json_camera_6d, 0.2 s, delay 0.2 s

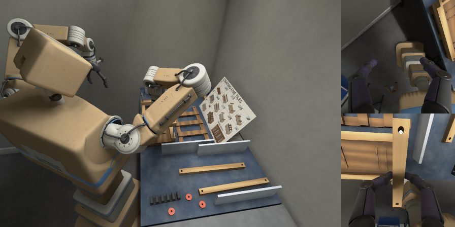R -67 57 874, -2 74 67, 16 66 -73, 19, tips 0 -17 145, 0 18 146. L -449 -185 973, -2 74 67, 93 26 -26, 100, tips 0 59 146, 0 -58 147. Base. Camera 821, 2 -74 -68
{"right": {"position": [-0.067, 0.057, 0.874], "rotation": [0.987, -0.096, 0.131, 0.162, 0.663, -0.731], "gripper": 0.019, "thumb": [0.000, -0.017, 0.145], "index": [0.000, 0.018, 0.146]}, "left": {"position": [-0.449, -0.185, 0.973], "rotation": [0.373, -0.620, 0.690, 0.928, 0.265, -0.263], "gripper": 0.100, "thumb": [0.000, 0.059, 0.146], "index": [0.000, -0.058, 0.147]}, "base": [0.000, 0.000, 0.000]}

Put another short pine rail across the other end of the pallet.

{"right": {"position": [-0.068, 0.065, 0.881], "rotation": [0.987, -0.096, 0.131, 0.162, 0.663, -0.731], "gripper": 0.005, "thumb": [0.000, 0.008, 0.132], "index": [0.000, -0.020, 0.124]}, "left": {"position": [-0.449, -0.185, 0.973], "rotation": [0.373, -0.620, 0.690, 0.928, 0.264, -0.263], "gripper": 0.100, "thumb": [0.000, 0.059, 0.146], "index": [0.000, -0.058, 0.147]}, "base": [0.000, 0.000, 0.000]}
